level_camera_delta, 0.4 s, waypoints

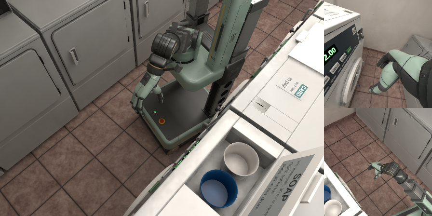R -20 789 484, 19 96 -21, -80 3 -59, 69, tips 15 5 124, 21 88 126, 4 89 125, -12 89 122. Camera 1910, 2 85 52, 100 -3 0

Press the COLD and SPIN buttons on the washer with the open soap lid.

R511533453469493472480t501517499i500490499m500492499r500494500
